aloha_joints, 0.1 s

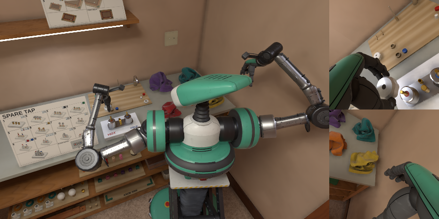R joints 47 117 21 122 124 -92 38, 301 -282 387, 0 0 -100, 100 0 0, 96, tips 15 -12 123, 21 106 124, 4 106 125, -13 107 122, -28 104 102. L joints 115 122 -75 130 85 -85 27, 323 482 199, 0 0 -100, -94 -34 0, 40, tips 15 -17 124, 24 -72 125, 7 -73 125, -10 -42 56, -22 -42 51. Torso joints 211. Base. Camera -545 193 920, 75 -4 -66, -5 -100 0
[2.015, 2.123, -1.306, 2.272, 1.482, -1.476, 0.466, 0.42, 0.015, -0.017, 0.124, 0.024, -0.072, 0.125, 0.007, -0.073, 0.125, -0.010, -0.042, 0.056, -0.022, -0.042, 0.051, 0.815, 2.038, 0.366, 2.130, 2.156, -1.607, 0.655, 1.00, 0.015, -0.012, 0.123, 0.021, 0.106, 0.124, 0.004, 0.106, 0.125, -0.013, 0.107, 0.122, -0.028, 0.104, 0.102, 0.211, 0.000, 0.000, 0.000]

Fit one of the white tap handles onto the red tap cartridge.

[2.007, 2.131, -1.319, 2.281, 1.471, -1.460, 0.469, 0.27, 0.015, -0.035, 0.121, 0.023, -0.064, 0.123, 0.005, -0.064, 0.123, -0.011, -0.042, 0.057, -0.021, -0.042, 0.051, 0.815, 2.038, 0.366, 2.130, 2.156, -1.607, 0.655, 1.00, 0.015, -0.012, 0.123, 0.021, 0.106, 0.124, 0.004, 0.106, 0.125, -0.013, 0.107, 0.122, -0.028, 0.104, 0.102, 0.211, 0.000, 0.000, 0.001]
